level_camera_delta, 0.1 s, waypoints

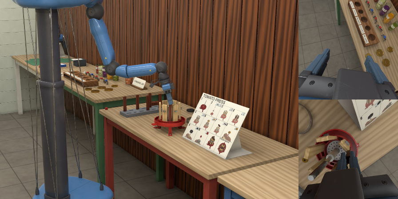R 130 709 2710, 26 97 -1, -2 0 -100, 11. L -720 477 3564, -4 74 67, 100 0 6, 94. Base. Camera 1673, 0 25 97, 100 0 0

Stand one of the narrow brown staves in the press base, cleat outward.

R500503500500500500489 L500500501500500500500 B500500500
